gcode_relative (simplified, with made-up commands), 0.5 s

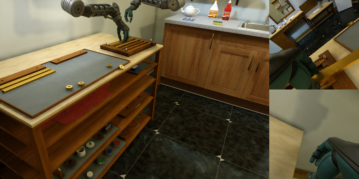R 364 -292 974, 0 0 -100, 100 0 0, 26, tips 15 27 124, 24 67 125, 6 67 125, -10 40 66. L 88 4 907, 2 0 -100, 97 23 2, 17, tips 13 -30 124, 23 -61 126, 6 -62 125, -10 -43 56. Base. Camera -983 887 1295, 62 -60 -50, -67 -74 5

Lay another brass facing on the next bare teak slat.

T1 G91 G1 X0.0 Y0.0 Z0.0 A0.0 B0.0 C0.0 S26.0
T2 G91 G1 X22.0 Y-97.5 Z-12.5 A0.1 B-0.6 C-0.6 S2.1
